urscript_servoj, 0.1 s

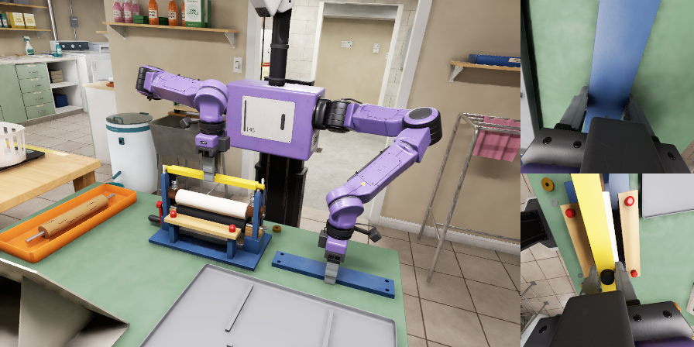R joints 108 21 83 91 -38 -109 10, 486 -22 221, 0 0 -100, 100 6 0, 25. L joints 112 62 44 103 -65 -73 -30, 478 340 12, 0 0 -100, -100 -6 0, 56. Torso joints 724. Base. Camera 1193 381 586, -86 -32 -40, -37 93 6
servoj([1.8885, 0.3684, 1.4495, 1.5865, -0.6638, -1.9023, 0.1749]) # right
rq_move(187) # right
servoj([1.9489, 1.0766, 0.7658, 1.8034, -1.1408, -1.2697, -0.5259]) # left
rq_move(104) # left
set_torso([0.724])
set_base([0.000, 0.000, 0.0000])

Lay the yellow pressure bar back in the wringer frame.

servoj([1.8787, 0.3693, 1.4448, 1.5914, -0.6792, -1.8895, 0.1716]) # right
rq_move(211) # right
servoj([1.9485, 1.0753, 0.7656, 1.8032, -1.1423, -1.2690, -0.5237]) # left
rq_move(130) # left
set_base([0.000, 0.000, 0.0002])
